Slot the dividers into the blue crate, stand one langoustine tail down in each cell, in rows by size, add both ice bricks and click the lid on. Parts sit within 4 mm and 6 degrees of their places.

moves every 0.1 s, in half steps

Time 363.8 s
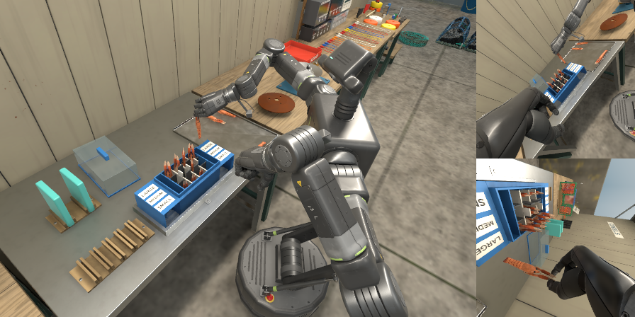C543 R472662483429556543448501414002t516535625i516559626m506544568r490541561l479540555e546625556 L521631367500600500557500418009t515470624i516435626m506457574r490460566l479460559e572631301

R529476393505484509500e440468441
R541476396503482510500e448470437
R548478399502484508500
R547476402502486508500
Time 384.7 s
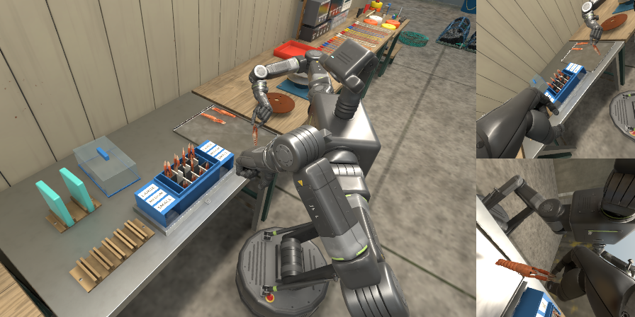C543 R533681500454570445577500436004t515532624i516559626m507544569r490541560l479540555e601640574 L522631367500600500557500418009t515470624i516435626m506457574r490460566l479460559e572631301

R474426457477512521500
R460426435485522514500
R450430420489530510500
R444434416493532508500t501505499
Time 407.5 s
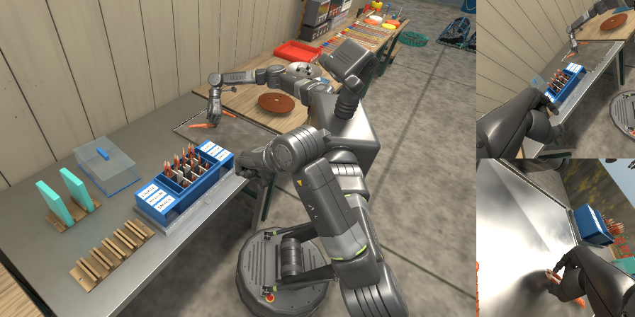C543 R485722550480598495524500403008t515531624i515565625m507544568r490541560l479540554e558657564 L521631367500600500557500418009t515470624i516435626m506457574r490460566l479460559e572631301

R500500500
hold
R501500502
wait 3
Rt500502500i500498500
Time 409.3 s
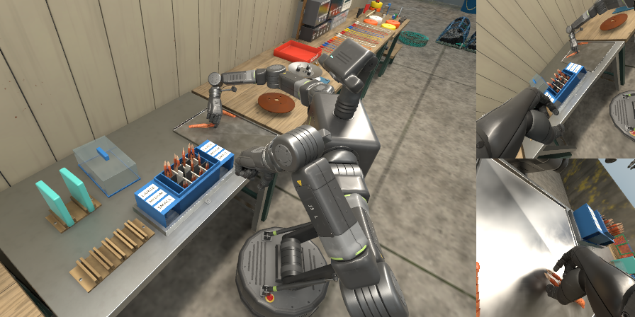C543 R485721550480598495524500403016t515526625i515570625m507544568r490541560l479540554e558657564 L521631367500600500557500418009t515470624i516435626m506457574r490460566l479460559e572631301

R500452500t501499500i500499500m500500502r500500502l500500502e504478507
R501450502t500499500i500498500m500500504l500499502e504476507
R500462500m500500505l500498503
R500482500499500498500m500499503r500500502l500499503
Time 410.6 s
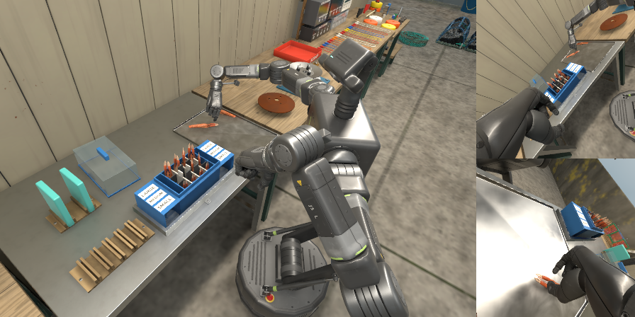C543 R486712550484599498507500400007t515532623i516564624m506544573r490540566l479539559e562652567 L521631367500600500557500418009t515470624i516435626m506457574r490460566l479460559e572631301

R500494500500538491500t500501500i500499500
R500494500497538490500t499495501i499503501
R500494500497538490500
R500496500497538490500
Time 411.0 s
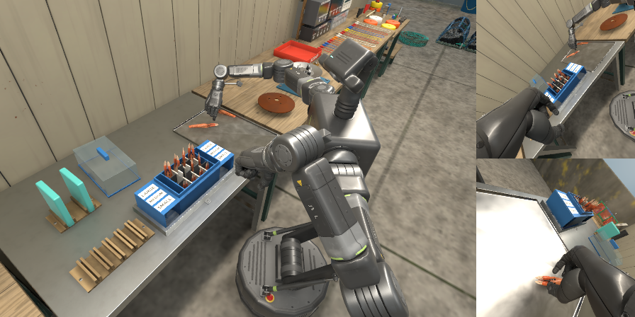C543 R486711550492600501480499402010t515529624i515565625m507544574r490540566l479539559e567651569 L521631367500600500557500418009t515470624i516435626m506457574r490460566l479460559e572631301

R500496500497540490500
R500496500497540490500e520488508
R500494500495538491500
R500494500495538491500
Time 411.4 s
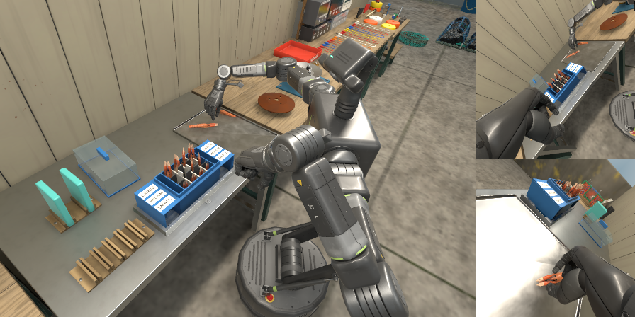C543 R487710550499600500454499411011t515528624i515565625m507544574r490540566l479539559e571650570 L521631367500600500557500418009t515470624i516435626m506457574r490460566l479460559e572631301

R501496502493538490500
R501496502493538490500
R501496502494538492500
R501496502494540492500
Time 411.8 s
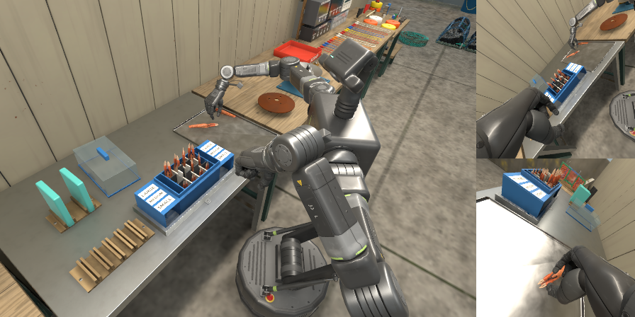C543 R487710550505600495432500427011t515528624i515565625m507544574r490540566l479539559e574649571 L521631367500600500557500418009t515470624i516435626m506457574r490460566l479460559e572631301

R501496502492540493500
R503496501490538494500
R504496503491538496500
R502496504491540496500
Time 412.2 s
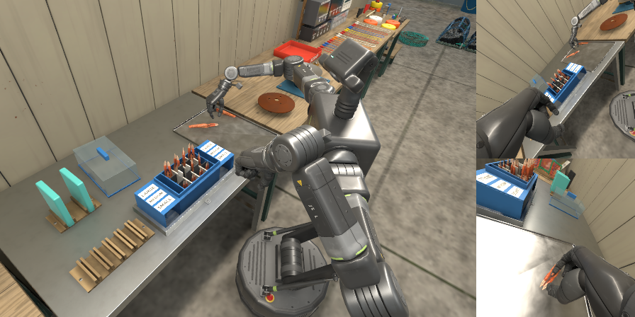C543 R488709550507599487414499449011t515528624i515565625m507544574r490540566l479539559e579648573 L521631367500600500557500418009t515470624i516435626m506457574r490460566l479460559e572631301

R502496504491538496500
R503496501491538496500
R504496503489540497500
R503496501489540497500
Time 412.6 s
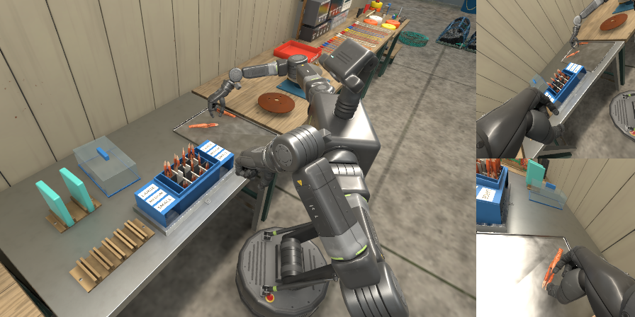C543 R488708551505598479403499474011t515528624i515565625m507544574r490540566l479539559e584647573 L521631367500600500557500418009t515470624i516435626m506457574r490460566l479460559e572631301

R504498503489538497500
R503500501490538498500
R504502503489540501500
R503502501489540501500
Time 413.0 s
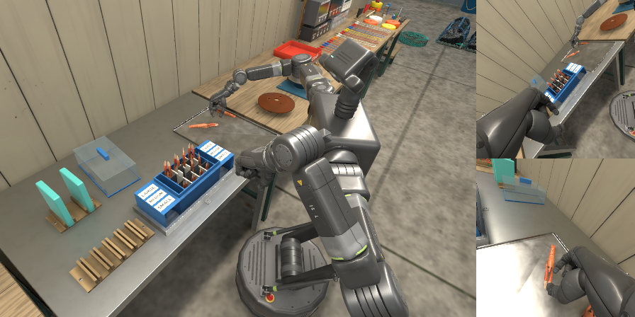C543 R489708551499596471400499501011t515528624i515565625m507544574r490540566l479539559e589645574 L521631367500600500557500418009t515470624i516435626m506457574r490460566l479460559e572631301

R504502503489540501500
R503502501489538501500
R503504501487538502500
R502504499488540504500
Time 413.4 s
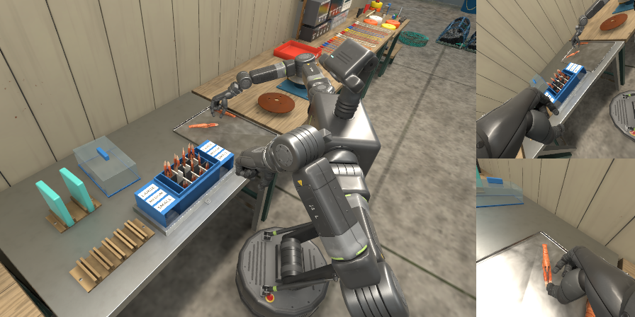C543 R489709551489593465404500528011t515528624i515565625m507544574r490540566l479539559e593645574 L522631367500600500557500418009t515470624i516435626m506457574r490460566l479460559e572631301

R502504499488540504500
R503504501491540505500
R504506500491540505500
R504504498491540505500
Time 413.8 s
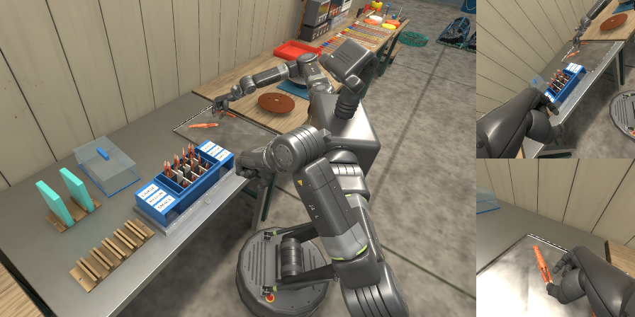C543 R490710551476590464416500554011t515528624i515565625m507544574r490540566l479539559e595644574 L522631367500600500557500418009t515470624i516435626m506457574r490460566l479460559e572631301

R502504499490540507500
R500504500492538506500
R502504499493540508500
R501504497493540508500
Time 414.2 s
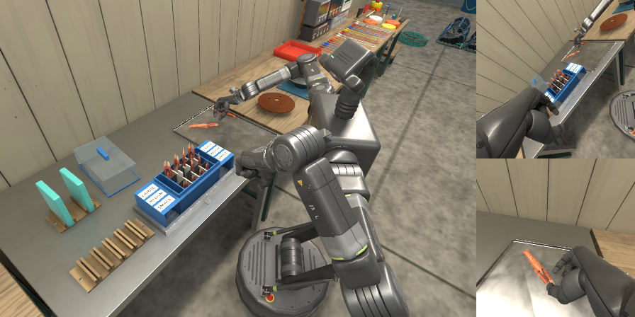C543 R490711551462586467434500575011t515528624i515565625m507544574r490540566l479539559e595645574 L522631367500600500557500418009t515470624i516435626m506457574r490460566l479460559e572631301

R503506496493538508500
R501506497493538508500
R502506499496540509500
R501506497496538509500e470510499
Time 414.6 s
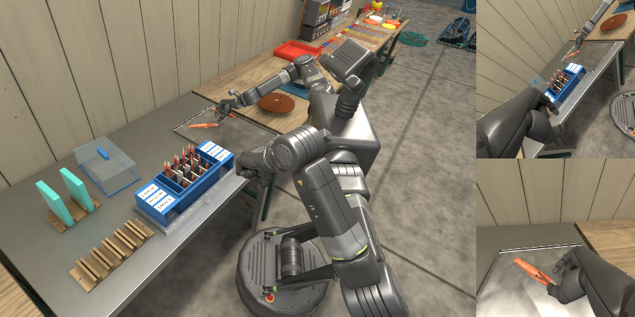C543 R490712551449582476457500590011t515528624i515565625m507544574r490540566l479539559e591647574 L522631367500600500557500418009t515470624i516435626m506457574r490460566l479460559e572631301

R503506496496536509500
R500504496497530508500
R501506497498522505500
R499502498499512503500
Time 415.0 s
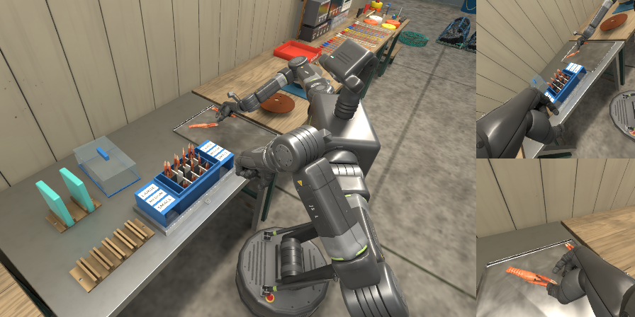C543 R490713550440579486477500597011t515528624i515565625m507544574r490540566l479539559e586649573 L521631367500600500557500418009t515470624i516435626m506457574r490460566l479460559e572631301

hold
hold
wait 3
R497502499
hold
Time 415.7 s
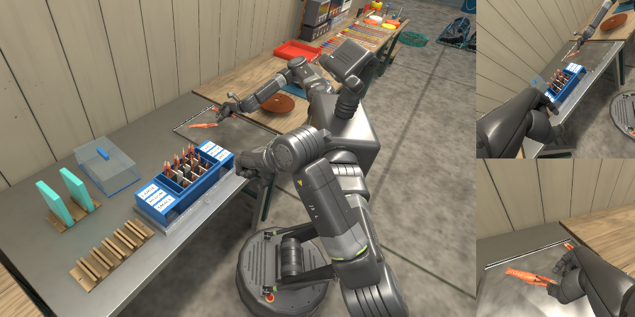C543 R490713550439579487479500598011t515528624i515565625m507544574r490540566l479539559e585649573 L521631367500600500557500418009t515470624i516435626m506457574r490460566l479460559e572631301

hold
R498500501
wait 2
R499518503499498498500
R500538504
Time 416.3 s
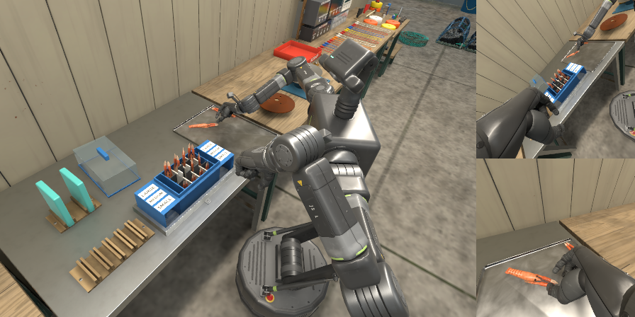C543 R490714550440579486478500598011t515528624i515565625m507544574r490540566l479539559e585650573 L522631367500600500557500418009t515470624i516435626m506457574r490460566l479460559e572631301

R500546504500498500500
R498542501
R498526501
R499510498
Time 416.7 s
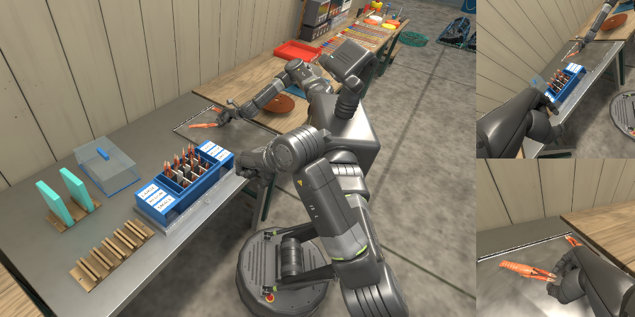C543 R490723551440579486477500597011t515528624i515565625m507544574r490540566l479539559e583652573 L521631367500600500557500418009t515470624i516435626m506457574r490460566l479460559e572631301

hold
hold
Rt500504500i500496500
hold
Rt500504500i500496500
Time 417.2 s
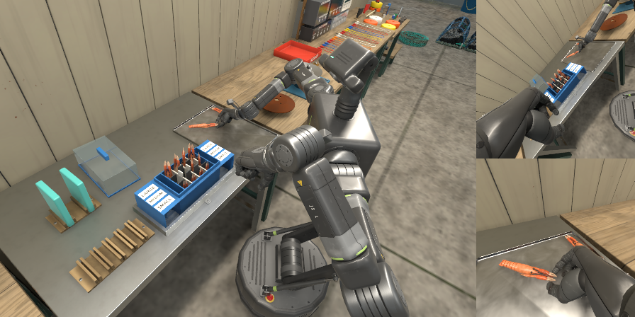C543 R490723551440579486477500597007t515531624i515563625m507544574r490540566l479539559e583652573 L522631367500600500557500418009t515470624i516435626m506457574r490460566l479460559e572631301

Rt500504500i501495500
hold
Rt500499500i500499500
Rt500503499i500496499r500500499l500500499
Rt500506498i501493498m500500497r500500497l500500497
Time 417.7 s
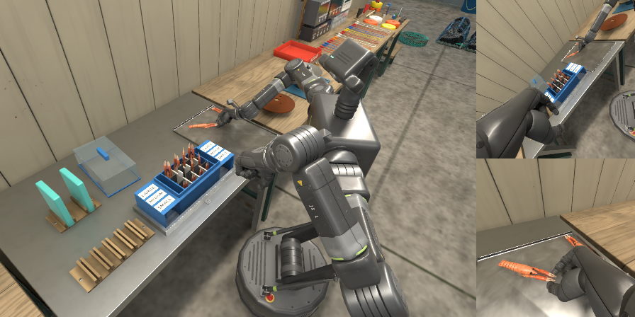C543 R490723551440579486477500597004t515532624i516560626m507544574r490540566l479539559e583652573 L521631367500600500557500418009t515470624i516435626m506457574r490460566l479460559e572631301

R496492500502500495500t500505499i501496499
R491482500503500487500m500500497r500500497
R486466498504500478500m500500497r500500497l501501498
R480454497509500469500r500501498e467484497
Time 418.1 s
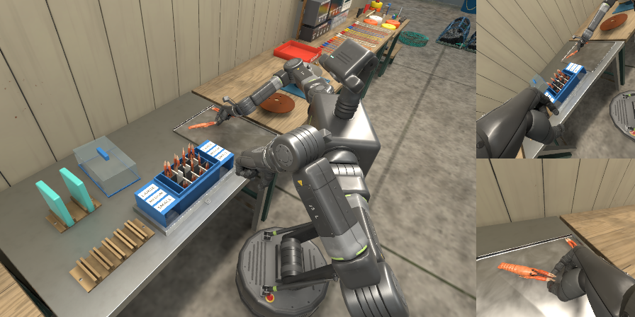C543 R489718551449585488477500597004t515533624i516559626m507544570r490540562l479540556e581652573 L522631367500600500557500418009t515470624i516435626m506457574r490460566l479460559e572631301

R477448494510500463500i500496499m500500498
R477446494509500460500
R478448493509500460500
R477448494509500460500
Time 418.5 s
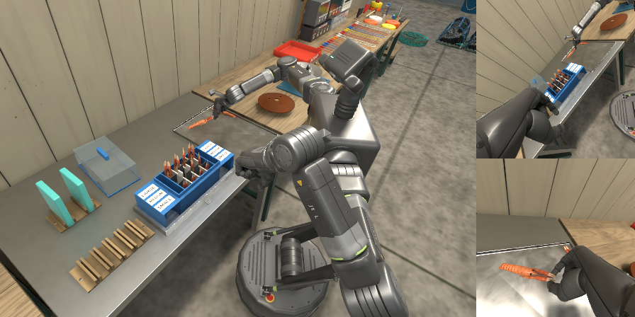C543 R485708550474596494477500597004t515533624i516559626m507544568r490541561l479540555e571649571 L521631367500600500557500418009t515470624i516435626m506457574r490460566l479460559e572631301

R477452494509500460500
R478454496509500460500
R479456495510500461500
R479458495510500461500
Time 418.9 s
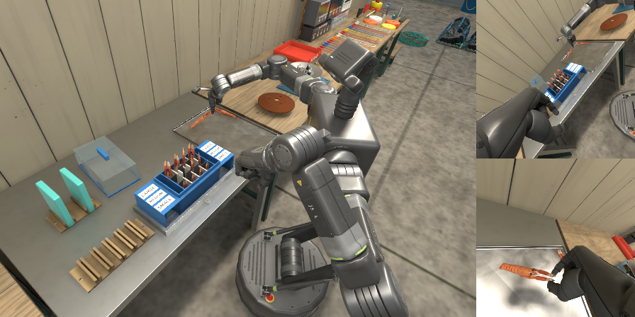C543 R482699549502600500477501597004t515533624i516559626m507544568r490541561l479540555e557646565 L521631367500600500557500418009t515470624i516435626m506457574r490460566l479460559e572631301

R482460496510500461500e434474462
R482464496510500461500e436470458
R482464496509500460500e435462452
R484466495509500460500e441456449
